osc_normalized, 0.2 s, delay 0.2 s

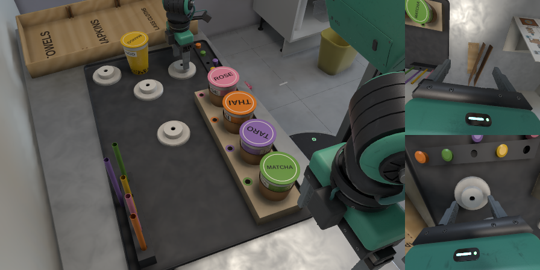R 502 -341 804, 1 0 -100, -11 99 0, 69. L 548 451 1097, 0 0 -100, 1 100 0, 99. Camera 764 569 1516, -22 -61 -76, -94 35 -1

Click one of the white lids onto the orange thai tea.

[-0.004, 0.000, -0.069, 0.000, 0.000, 0.000, -0.20, 0.000, 0.000, 0.000, 0.000, 0.000, 0.000, -0.80]
